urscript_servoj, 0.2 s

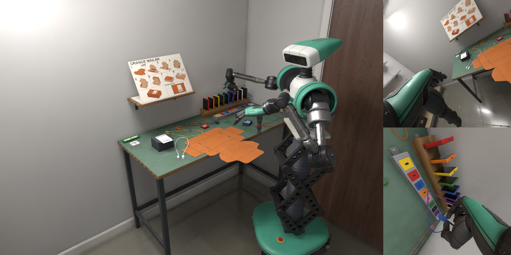R joints 18 68 -1 90 23 -114 19, 328 -633 1084, -68 -22 -70, 55 -78 -29, 1, tips 17 35 107, 18 57 108, 7 45 65, -10 43 58, -21 41 52. L joints 5 49 40 130 83 -94 -7, 369 342 1213, 24 -13 -96, -84 46 -27, 96, tips 15 12 123, 21 -106 124, 4 -106 125, -13 -107 122, -28 -104 102. Torso joints 359. Base. Camera 552 1536 1763, 6 -91 -42, -100 -5 -4
servoj([0.3126, 1.1838, -0.0172, 1.5682, 0.4041, -1.9871, 0.3275]) # right
rq_move(252) # right
set_thumb([0.017, 0.035, 0.107]) # right
set_index([0.018, 0.057, 0.108]) # right
set_middle([0.007, 0.045, 0.065]) # right
set_ring([-0.010, 0.043, 0.058]) # right
set_little([-0.021, 0.041, 0.052]) # right
servoj([0.0917, 0.8465, 0.7039, 2.2623, 1.4469, -1.6452, -0.1257]) # left
rq_move(0) # left
set_thumb([0.015, 0.012, 0.123]) # left
set_index([0.021, -0.106, 0.124]) # left
set_middle([0.004, -0.106, 0.125]) # left
set_ring([-0.013, -0.107, 0.122]) # left
set_little([-0.028, -0.104, 0.102]) # left
set_torso([0.359])
set_base([0.000, 0.000, 0.0000])

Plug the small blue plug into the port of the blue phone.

servoj([0.3090, 1.1888, -0.0095, 1.5749, 0.4074, -1.9908, 0.3261]) # right
rq_move(255) # right
set_thumb([0.018, 0.039, 0.105]) # right
set_index([0.019, 0.053, 0.106]) # right
set_ring([-0.010, 0.043, 0.057]) # right
set_little([-0.021, 0.041, 0.051]) # right
servoj([0.0978, 0.8515, 0.7081, 2.2629, 1.4529, -1.6491, -0.1211]) # left
set_torso([0.357])
set_base([0.000, 0.000, -0.0001])
